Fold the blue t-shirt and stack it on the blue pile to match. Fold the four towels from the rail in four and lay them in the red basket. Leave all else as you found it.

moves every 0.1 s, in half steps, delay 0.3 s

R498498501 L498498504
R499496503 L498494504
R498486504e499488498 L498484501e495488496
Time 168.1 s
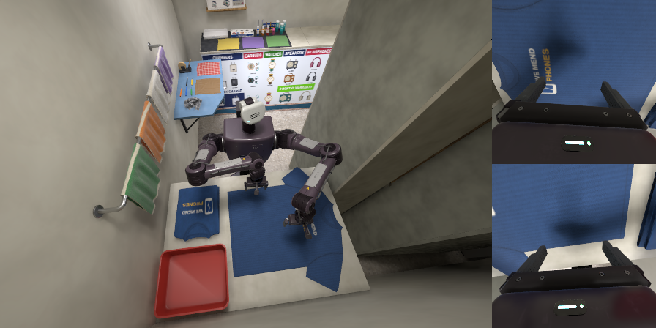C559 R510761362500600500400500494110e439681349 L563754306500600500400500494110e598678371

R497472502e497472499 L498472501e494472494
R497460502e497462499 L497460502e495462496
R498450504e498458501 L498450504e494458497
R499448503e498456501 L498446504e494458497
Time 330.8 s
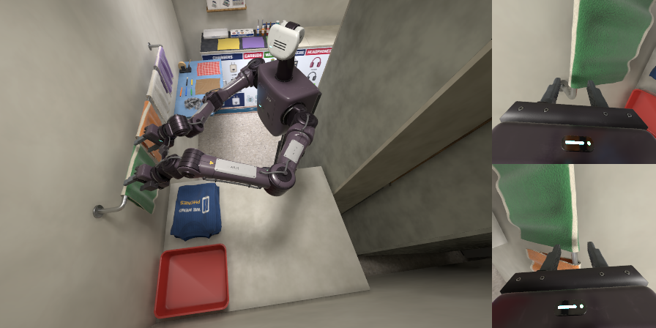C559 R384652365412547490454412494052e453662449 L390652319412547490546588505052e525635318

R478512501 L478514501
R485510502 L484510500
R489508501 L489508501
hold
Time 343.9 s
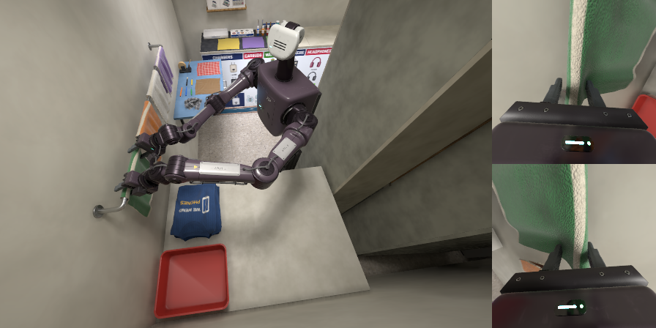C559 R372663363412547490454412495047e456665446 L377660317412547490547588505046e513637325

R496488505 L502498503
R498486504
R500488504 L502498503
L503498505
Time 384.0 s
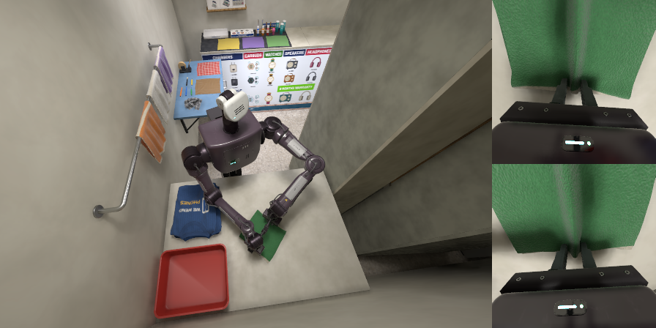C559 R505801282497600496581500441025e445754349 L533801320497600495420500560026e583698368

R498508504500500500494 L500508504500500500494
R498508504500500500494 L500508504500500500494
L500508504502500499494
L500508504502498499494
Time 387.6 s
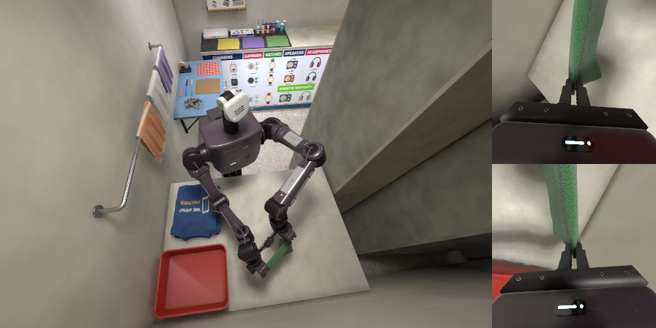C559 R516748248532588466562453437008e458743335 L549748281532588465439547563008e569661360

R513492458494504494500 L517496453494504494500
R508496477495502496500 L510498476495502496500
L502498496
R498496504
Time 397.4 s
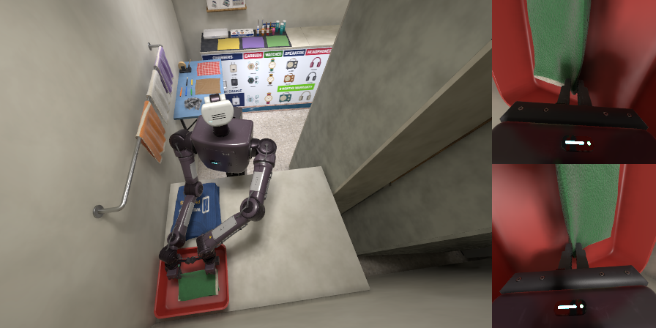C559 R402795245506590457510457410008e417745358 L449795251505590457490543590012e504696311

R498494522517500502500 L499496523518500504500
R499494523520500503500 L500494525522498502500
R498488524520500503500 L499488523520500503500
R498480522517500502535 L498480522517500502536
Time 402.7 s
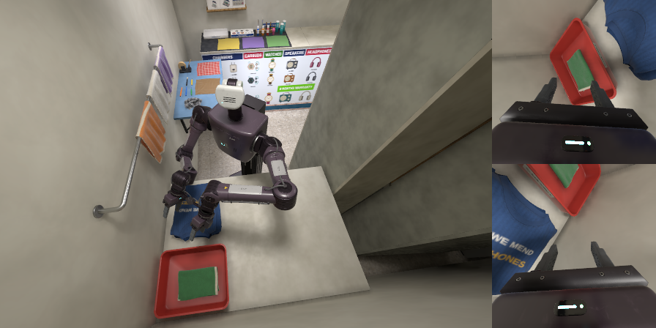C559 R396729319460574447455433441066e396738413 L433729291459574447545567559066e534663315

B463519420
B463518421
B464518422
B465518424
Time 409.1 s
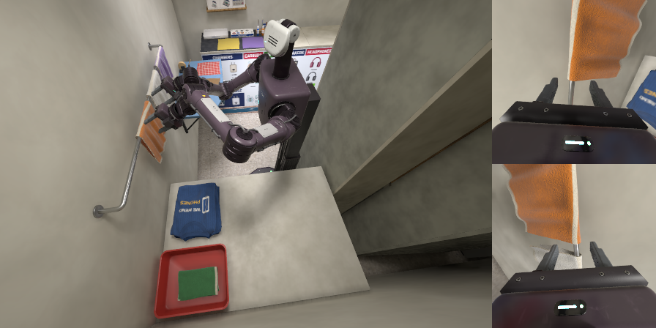C559 R384649437412547490453412495062e462684499 L389649390412547490547588506062e494611335

hold
R506496503
hold
hold
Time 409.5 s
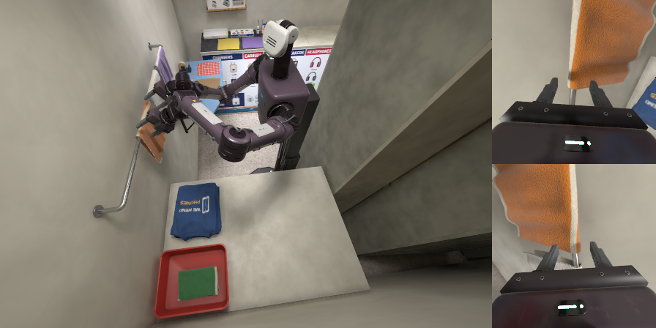C559 R375653435412547490453412495062e464686494 L380653388412547490547588506062e490613338

hold
R498502501 L499502503
R499502503 L499502503
hold
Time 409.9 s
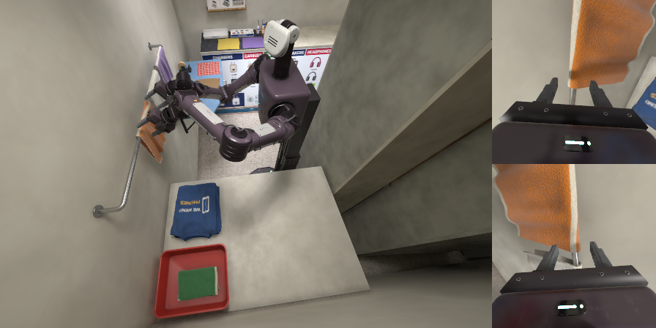C559 R376653436412547490453412495062e464686494 L381652389412547490547588506062e490613338

hold
R497500502500500500517 L499500503500500500496
R488506500 L491502500
R486508499 L488506500
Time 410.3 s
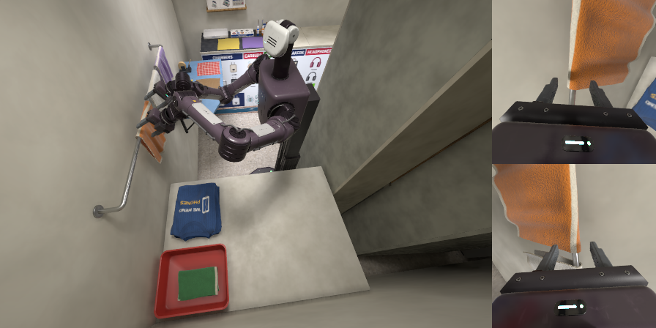C559 R375653436412547490453412495062e464686494 L381653389412547490547588505062e490613338

R486508499 L489506501
R488506500 L491504500500500500496
R489504501 L493504499
R489504501 L494504501498500501495
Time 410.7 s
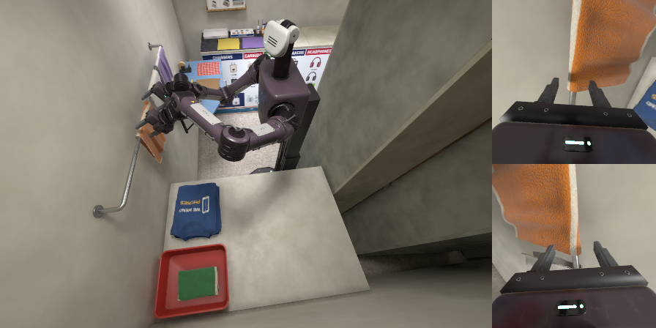C559 R372655435412547490453412495079e464687492 L378654389412547490547588506058e489614339

R488506500500500500496 L492504502
R488506500 L489504501500500500497
R489506501 L488506500
R491504500499500503496 L488506500501500502496
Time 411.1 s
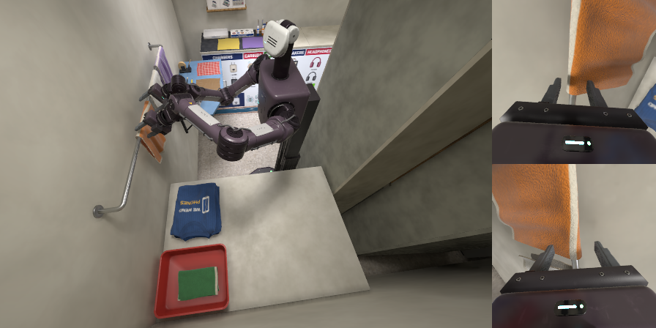C559 R369656435412547490453412495079e465687491 L376656388412547489547588505050e488615340

R494502501499500503496e505502484 L491504500
R496502500500500500496 L493504499500500500496
R497502499500500500496 L493504499
R497502502500500500496 L491504500500500500496
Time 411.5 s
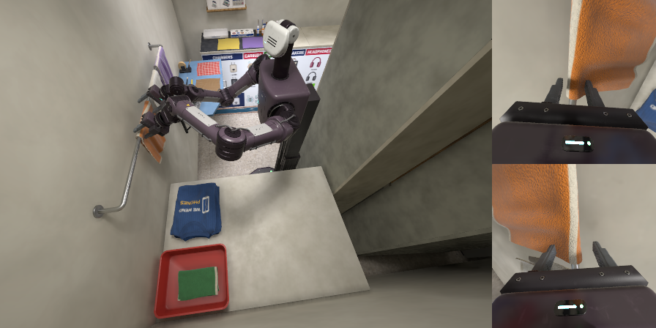C559 R366658435412547490454412495071e465687489 L372657388412547490546588506043e486616341

R495502503500500500496 L492504502
R495502503500500500496 L495504503500500500496
R497500502500500500496 L497502502
R500498500500500500496 L498500501500500500496
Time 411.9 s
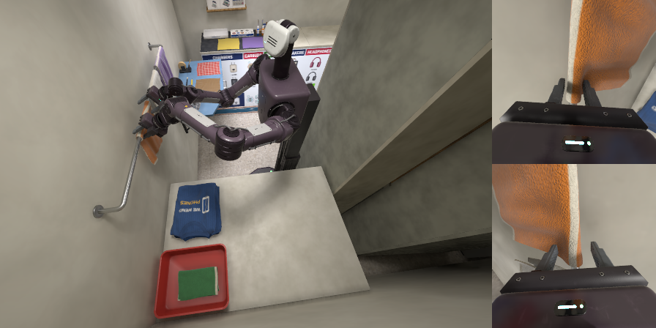C559 R364659434412547490453412495063e465687487 L370659388412547490547588506035e485616341

R503498501498500501496 L500500500
R503500501498500501496
R501500502500500500496
R502498503500500500496
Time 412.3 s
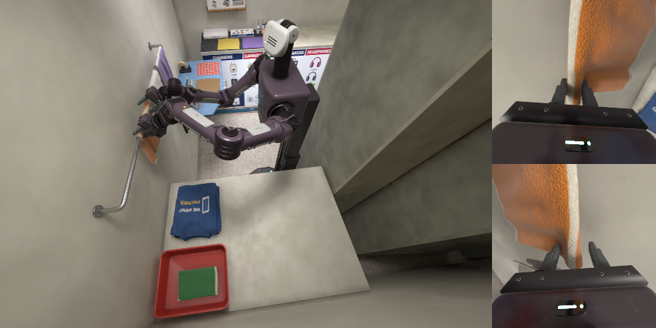C559 R363659434412547490453412495055e465687486 L369659388412547490547588506027e484617342

R504498502500500500496
R504498502500500500496
R503498501501500502496 L501498502498500501496
R503498501501500502496
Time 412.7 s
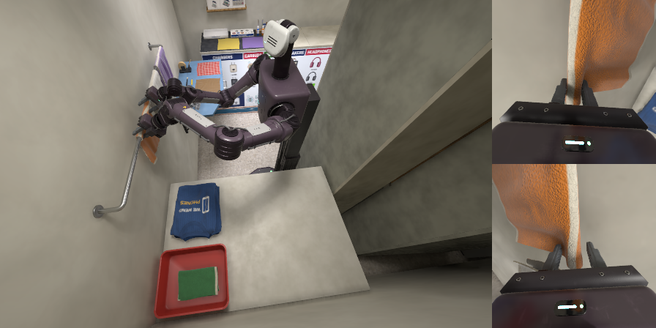C559 R363659434412547490453412495047e466688486 L369660387412547490547588506027e484617342

R502498503500500500496
R502498503500500500496
R503498501500500500496 L503498501500500500496
R503498501500500500496
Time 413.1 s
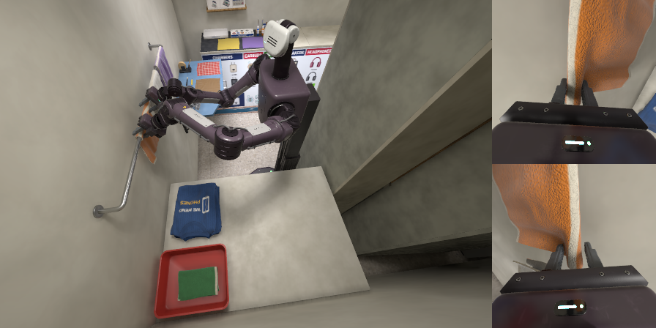C559 R363659434412546490454411495039e466688487 L368660387412547489547588505027e484617342

R504498502500500500496
R504498502500500500496
R504498502500500500496 L503498501501500502496
R503498501500500500496
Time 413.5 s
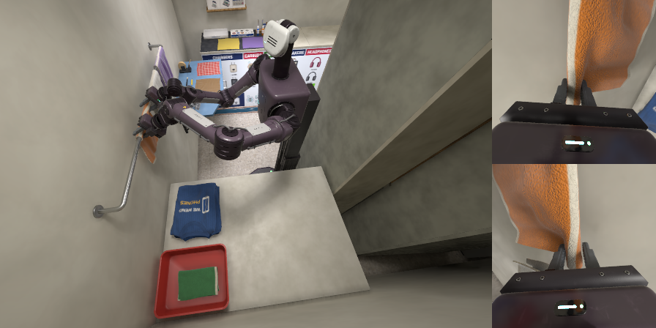C559 R363659434412547490454412494031e465687486 L369660387412547490547588505023e484617342

R503498501500500500496 L503498501500500500500
R503498501498500501496
hold
R501498502500500500496
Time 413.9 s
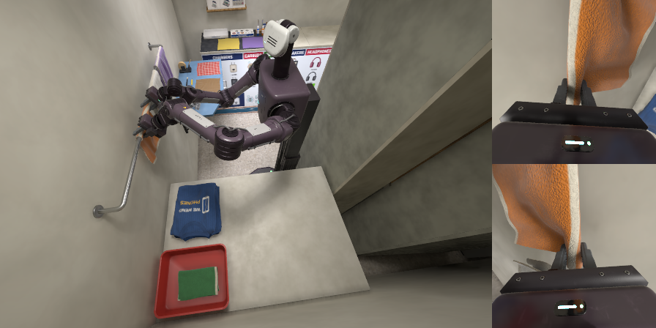C559 R363659434412547490453412494024e465687486 L369660387412547490546588506023e484617342

hold
R501498502500500500505
hold
hold
hold
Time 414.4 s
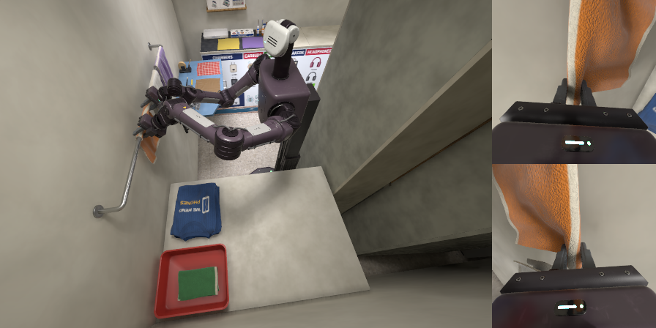C559 R363660434412547489453412495023e466688486 L369660387412547490547588505023e484617342

hold
L504496500
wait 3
R505496502 L507494501
R508494502 L510492501
R511492503 L513490502
R514490504 L515490503
R518490504 L518488504
R520488503 L520488503e500492504
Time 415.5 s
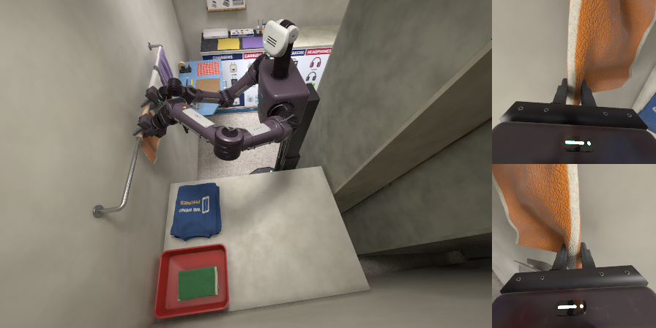C559 R363660434412547489453412495023e466688487 L369660387412547490547588506023e485617342

R520488503 L521486504
R521486504 L519486505
R521486504 L519488505
R518488504 L517488506
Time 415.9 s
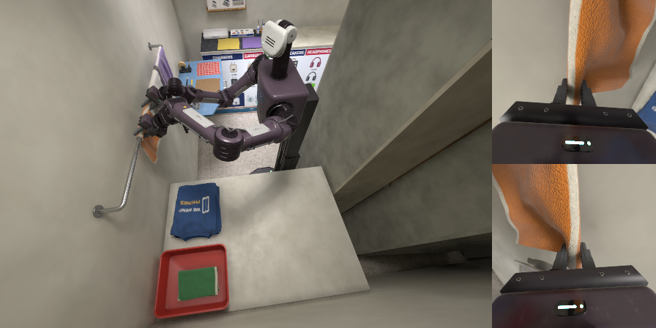C559 R364659434412547489453412495023e465688488 L370659387412547490547588506023e486616341

R515490503 L515490506
R515490503 L515490506
R517490502 L515490506
R518488504 L516490505
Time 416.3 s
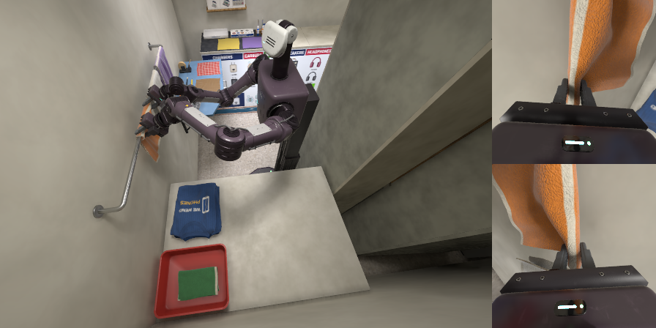C559 R366658435412547490453412495023e465688489 L372658387412547490547588506023e487615340

R518488504 L516490505
R515490503 L516490505
R511492503 L515490506
R504498502500502500505 L506496503500500500496
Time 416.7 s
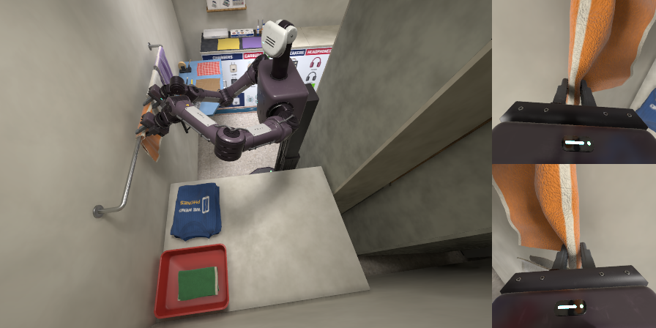C559 R367657435413547490453412495023e465688489 L373657388412547490547588506023e487615340

hold
R497502502500500500500
R501500502500498500505 L499500503500500500496
R502500503500500500505 L504498502500500500496
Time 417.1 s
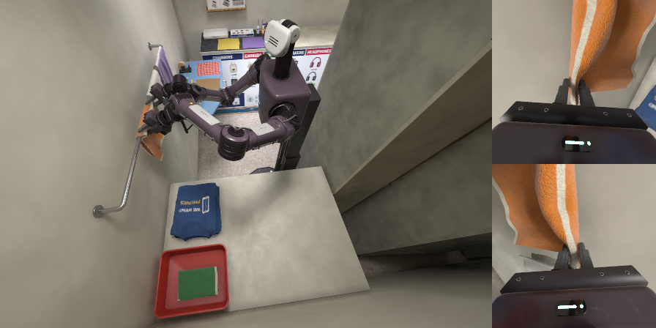C559 R370655435412547490454412495018e465687490 L376655388412547490546588506019e488614340

R499500503500500500505 L501500502500500500496
L498500501500500500496
R499502503500500500505
L498500501500500500497
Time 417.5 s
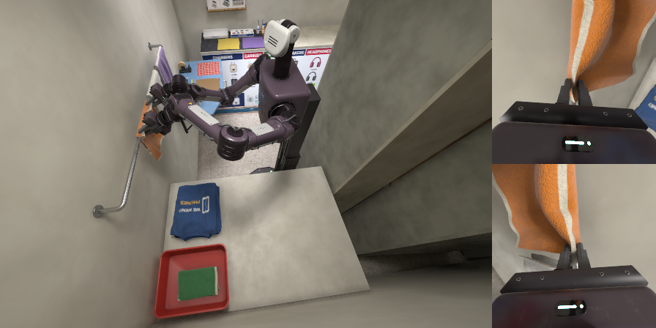C559 R370656435412547489453412495012e465687490 L376656388412547490547588506014e488615340

hold
L498502501
hold
L498502501498500501497
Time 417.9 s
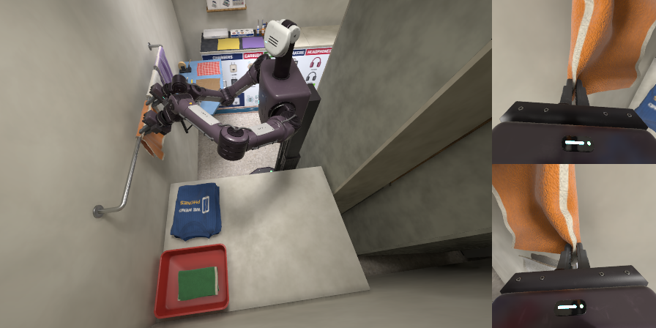C559 R370656435412547489454412495010e465687490 L376655388412547490547588506006e488615340

hold
hold
L498502501500500500505
hold
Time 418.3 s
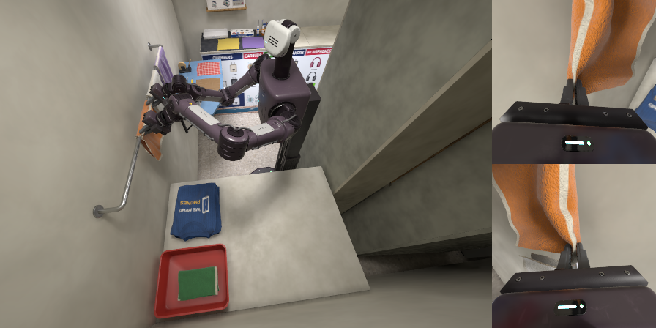C559 R370656435412547489454412495010e465687490 L376655388412547490546588505005e487615340

hold
hold
hold
L498502501500500500505
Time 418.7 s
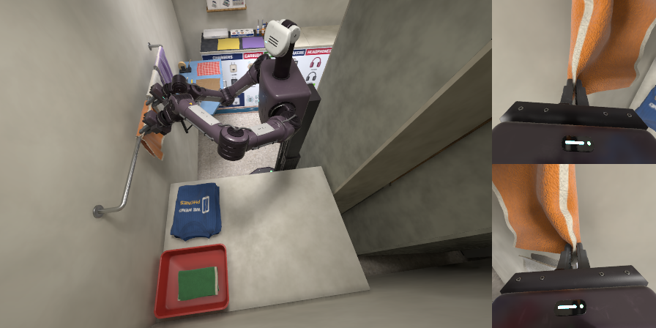C559 R370656435412547489454412495010e465687490 L376655388412546490546589505005e487615340

hold
hold
hold
hold
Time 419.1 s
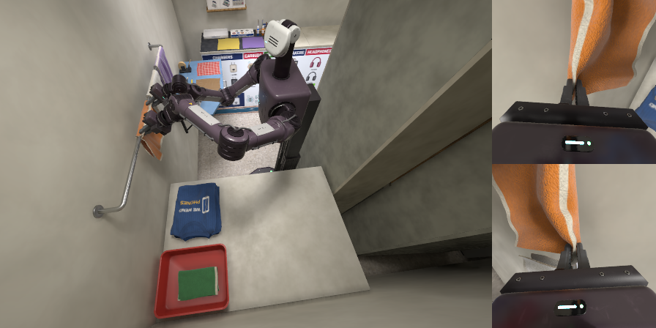C559 R370656435412547489454412495010e465687490 L376655388412546490546589505006e487615340

hold
hold
hold
hold
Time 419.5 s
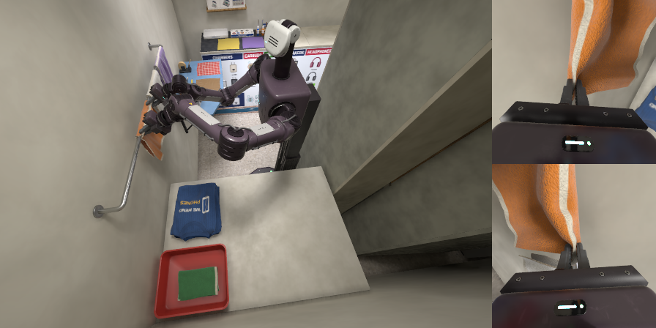C559 R370656435412547489454412495010e465687490 L376655388412546490546589505006e488615340

hold
hold
hold
hold
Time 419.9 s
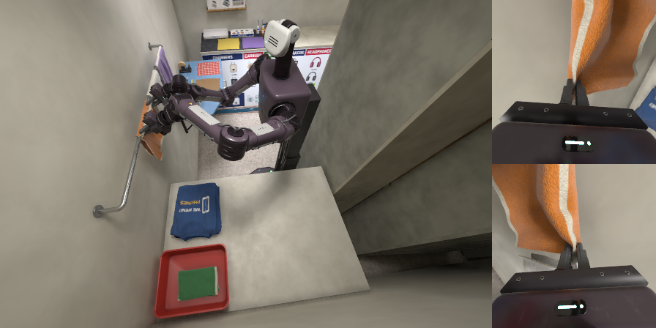C559 R370656435412547489454412495010e465687490 L376655388412546490546589505006e488615340

hold
hold
hold
hold
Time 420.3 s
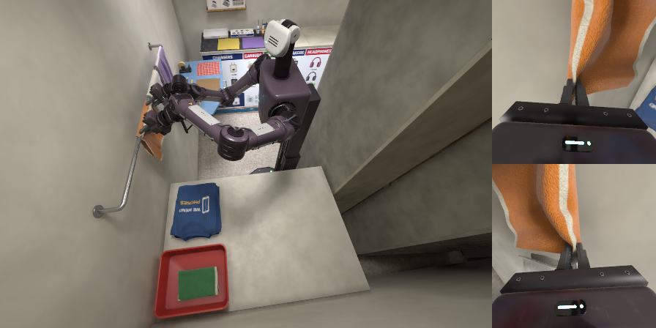C559 R370656435412547489454412495010e465687490 L376655388412546490546589505006e488615340

hold
hold
hold
R504498502500500500490 L504500502500500500490
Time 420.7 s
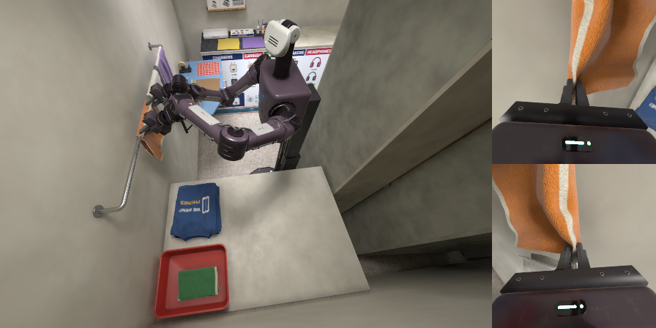C559 R370656435412547489454412495010e465687490 L376655388412546490546589505006e488615340

R509496504 L508496502
R514492504 L513492502
R517488502 L518488504
R520484503 L519486505500500500500
R521486504 L521486504
R525486504 L525486504
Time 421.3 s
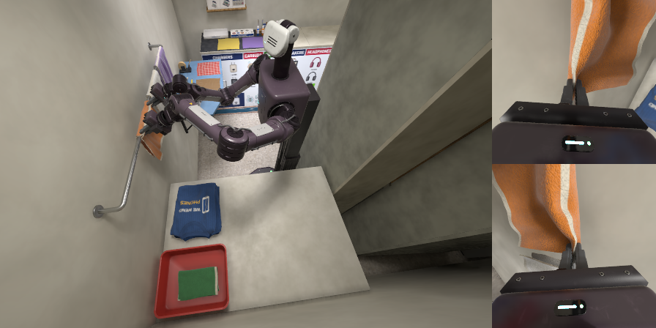C559 R371655435412547490453412495006e465687491 L376655388412547490546588505005e488614339

R530486504 L531486506
R535486505 L535486505
R539486508 L540486505
R542488506 L543486508e512490493
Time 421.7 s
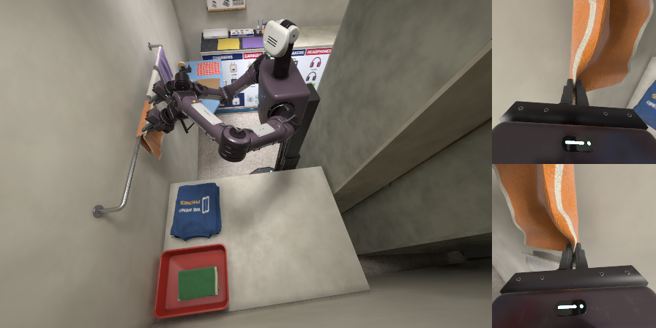C559 R375653436412547489454412495006e464687493 L381652389412547490546588505005e490613338

R545490507 L546490508e511488496
R548492507 L548492507
R548496507 L550496506
R552500507 L555500508501500497500
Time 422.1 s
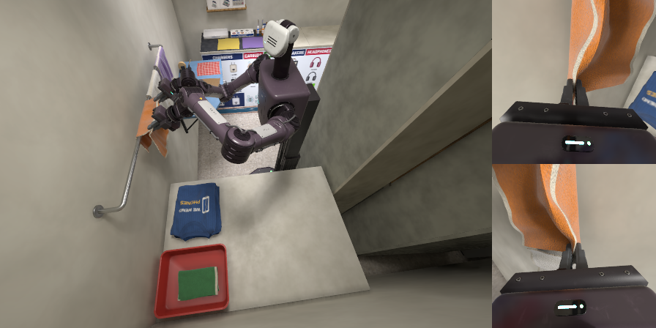C559 R383650436412547489454412495006e463685498 L389650390412547490546589505005e493611335

R557504507501500497500 L559504508
R561508507500500496500e496486530 L565510509
R562512508e497484531 L567514508501500497500e517482497
R559518508501502497500e501490530 L560518509500500496500e519472505
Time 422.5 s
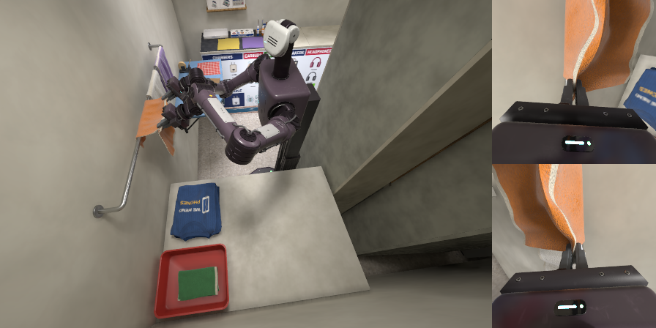C559 R393650438412546489454411495006e463683505 L400649391412547490547588506005e497610333

R553522509502502495500e504496523 L551522508e515474510
R539524508 L532528507500500496500e508480509
R526528506500500496500 L516534507501502493500e498494505
R519538505501502493500 L508544507501504493500e490512499
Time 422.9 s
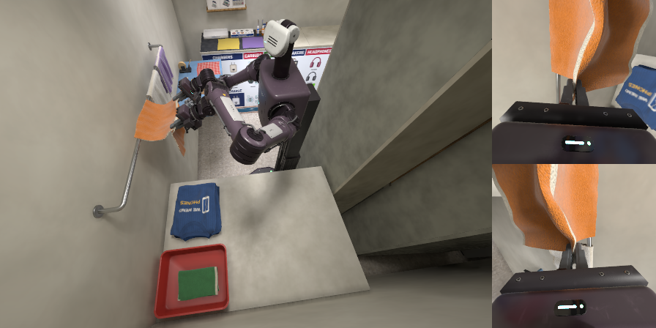C559 R406653439413548490452412495006e462680513 L413652392413549490548587506005e501606332

R516548505501504493500 L506556506501504493500e485520497
R515556506502504492500 L506562506501504490500e483522498
R513560507501504490500 L507562508501504490500
R511558507500504491500 L507558508501504493500e480536493
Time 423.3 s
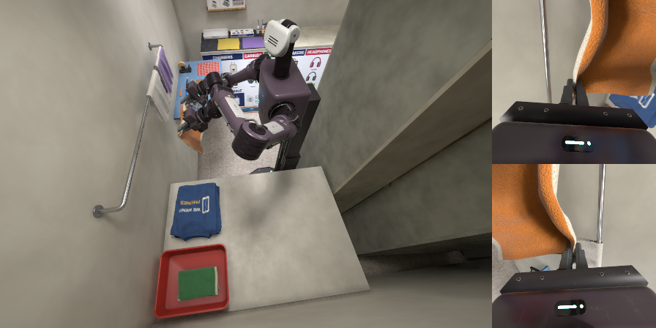C559 R413659440415552491449414495006e464680518 L418660394415552491552585505005e502605333

R508556509501504493500 L503554510501506493500
R503550510501506493500 L497548511501508493500
R500548512501508493500 L491542512500508496500
R496544514499508494500 L485538513500508496500
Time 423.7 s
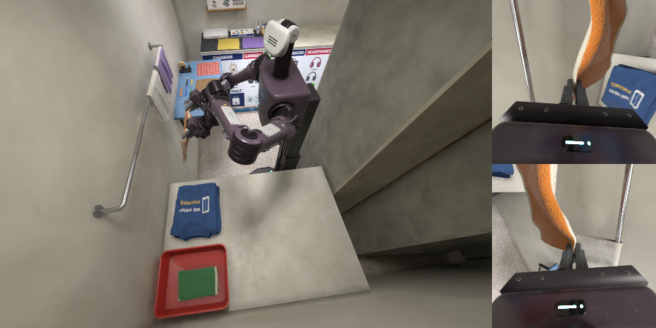C559 R415672442418557494443418496006e467682522 L418674395418558494557582504005e498610332

R494540515500508496500 L481536515502508495500
R493536516500508496500 L478532515500508496500
R491532517500508496500 L476530514500508496500
R490530515500508496500 L477526516500508496500
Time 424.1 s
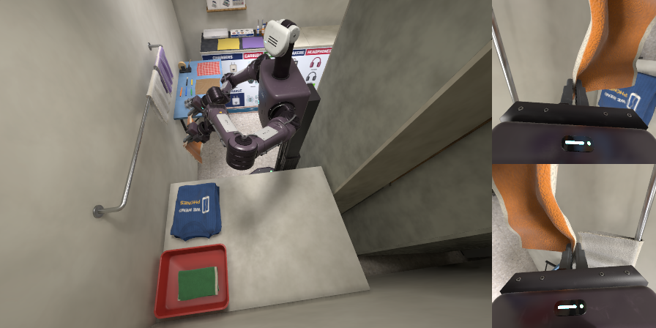C559 R414683444421561498439421499006e470684525 L416685397421561499561579501005e495616332

R491526512500506496500 L480520514500506496500e485506511
R495514507499504498500 L491510508e491502508
R502504503 L499502503500502500500e498500504
hold
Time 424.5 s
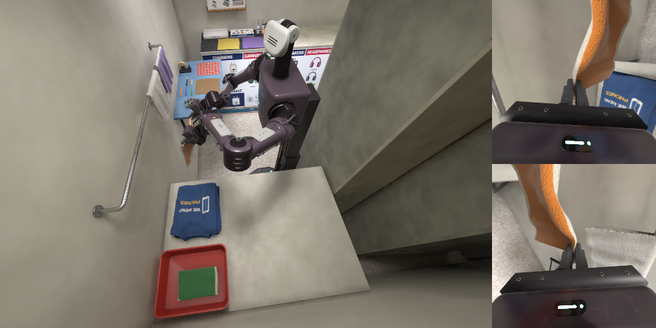C559 R412691447423563503437423503006e472686526 L410692400423564503564577497005e491620333

hold
hold
hold
R502498499
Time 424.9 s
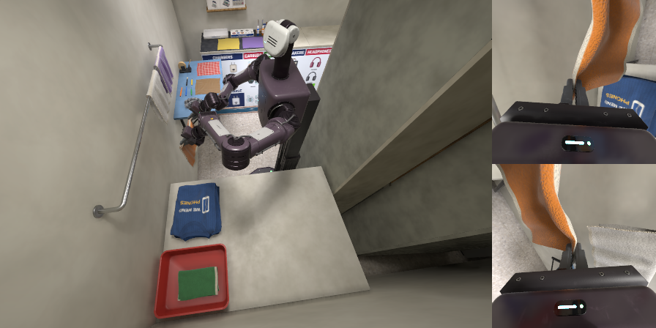C559 R411694448423564504436423504006e472687527 L408693401423564505564577496005e491620334

R503498498
hold
hold
hold
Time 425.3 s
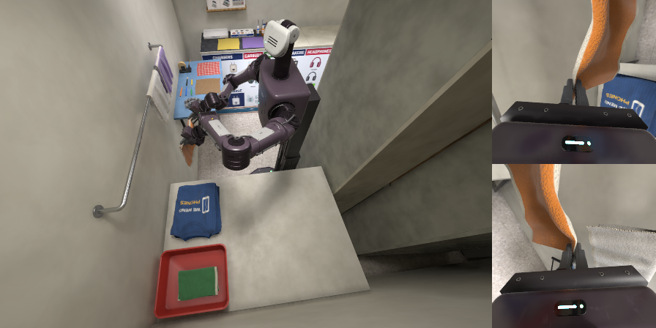C559 R411693448423564504436423504006e472687526 L408693401423564505564577496005e491620334

hold
hold
hold
hold
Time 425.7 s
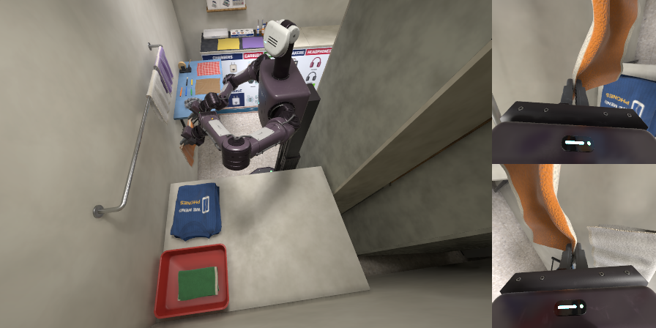C559 R411693448423564504436423504006e472686526 L408693401423564505564577496005e491620334

hold
hold
hold
hold
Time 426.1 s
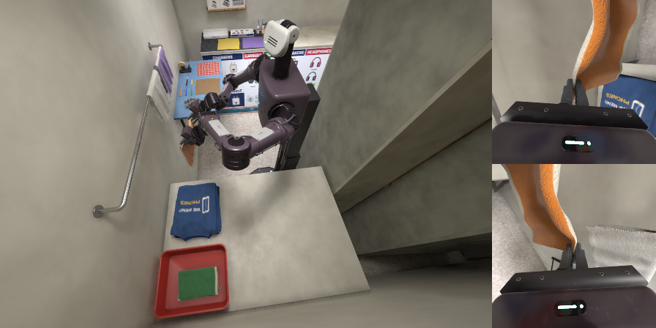C559 R411693448423564504436423504006e472686526 L408693401423564505564577496005e491620334

hold
hold
hold
hold
